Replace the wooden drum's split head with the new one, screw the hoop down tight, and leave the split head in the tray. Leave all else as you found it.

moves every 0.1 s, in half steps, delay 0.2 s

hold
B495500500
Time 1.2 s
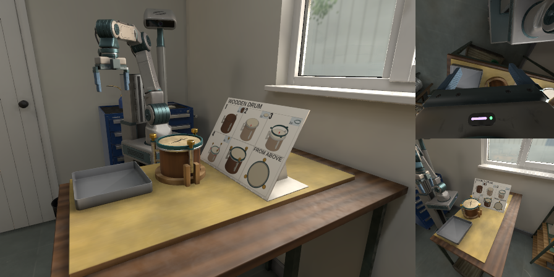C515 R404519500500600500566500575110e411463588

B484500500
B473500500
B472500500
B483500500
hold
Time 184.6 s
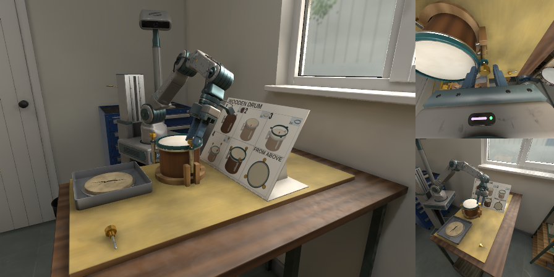C515 R487557437459588476549499413037e478490532

R499434487494508493500
R480436464488516487500
R455462436481526473500
R437494421473536459500
R429520415471540449500
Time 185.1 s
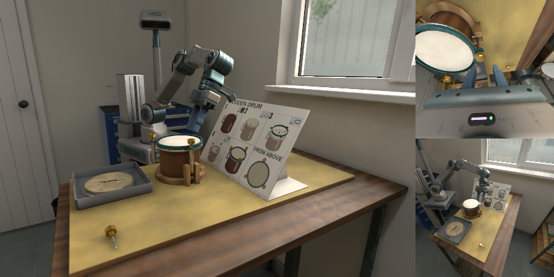C515 R484543431466590473537486408037e473488529

R434536417472540446500
R437544421475540445500
R436552423476540441500
R437556425480538438500
R439556426484538438500
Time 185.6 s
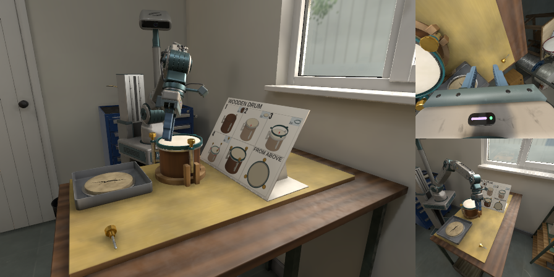C515 R466552409498591458487458410037e459486521

R441558427488536439500
R443560427491534438500
R444562430494534435500
R445564428497532434500
R451566424501530440500
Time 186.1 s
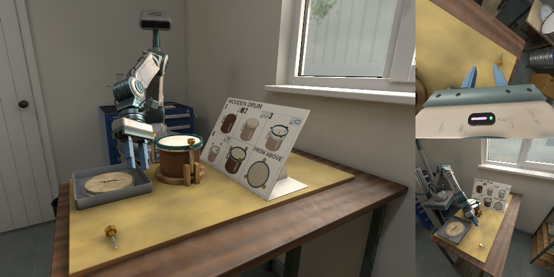C515 R450568390530578445437472427037e438494506

R458568427503526450500
R479564444504516469500
R496550462502508486500
R506530479
R504518491
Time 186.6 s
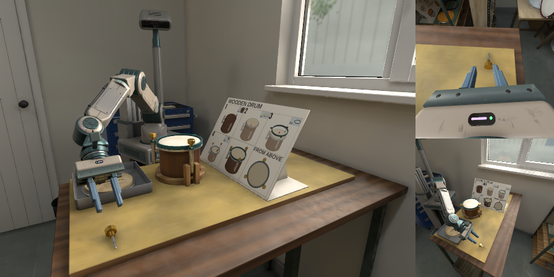C515 R442584374545565439419500441037e424514492

hold
hold
R502500501
hold
hold
R502510494500508500500
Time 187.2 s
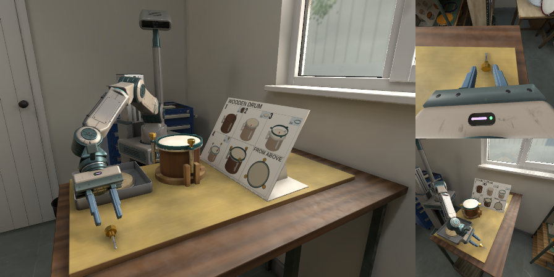C515 R442586372545565438419500441037e424516491

R504520489500516500500
R508526486500512500500
R508522486
R505518487
R506512491498500499475
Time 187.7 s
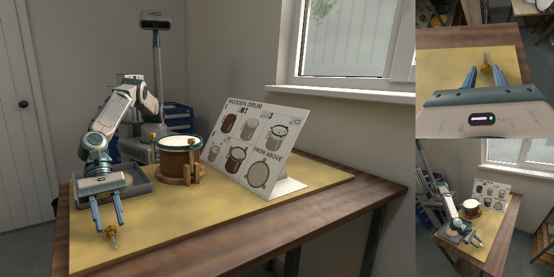C515 R444591369540565435415500447037e426520489

R503506497
hold
hold
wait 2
R500480500
R502456505499498502500
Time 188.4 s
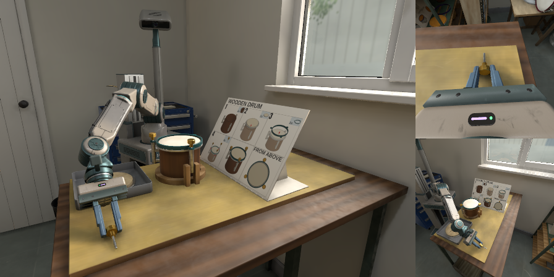C515 R444592369540564435415500447024e426522489

R511430526496490511500
R520420551488478523500
R527422571482462538500
R530432581477450551500
R533442584475442557500
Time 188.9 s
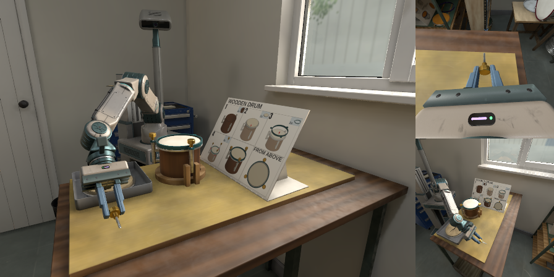C515 R447577376540565435422487439024e428504497

R534446587477438557500
R535448590479436556500
R534448591478436556500
R536450592478434554500
R533452593479434552500
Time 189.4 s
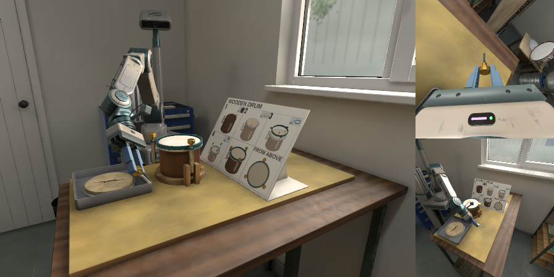C515 R456562399539572442482444419024e431482516

R536456592479432552500
R535456594480432550500
R535458594481430548500
R537458595479428547500
R536462597479428546500
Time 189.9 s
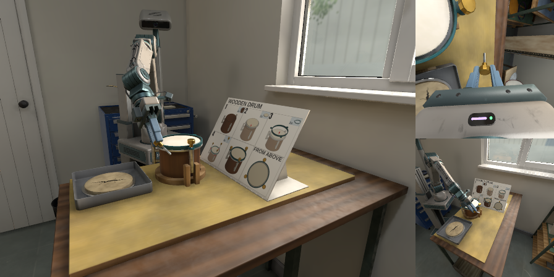C515 R466550423537579450556439444024e432469536

R536464599482428545500
R536466597481426542500
R538470597482424540500
R539476602482424540500
R539484602482426538500
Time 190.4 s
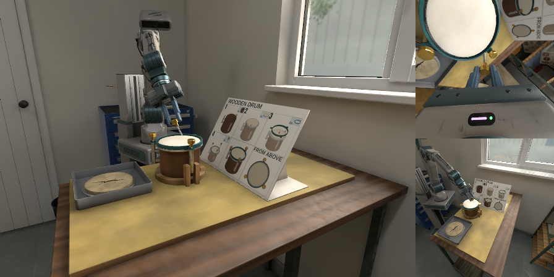C515 R476540449535584458594465508024e430462556

R540498603483430532500
R538512599485438526500
R526530573489460517500
R516542541494482509500
R507538516
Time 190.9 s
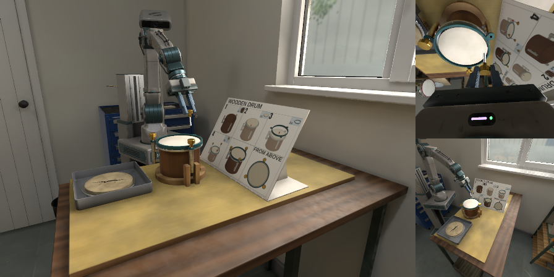C515 R486539476533588465575498566024e429459572

R502522505
hold
R500502500
hold
hold
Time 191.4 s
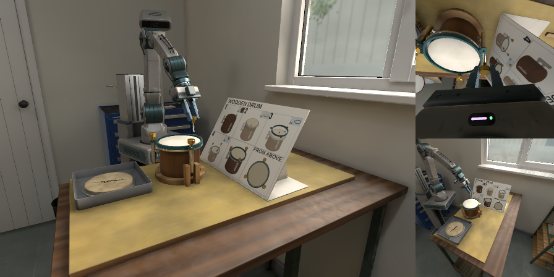C515 R487546479532588465573501569024e429459571

hold
R501502498
R501506496
R502508494
R501510496
R501510498500498500500
R500510500
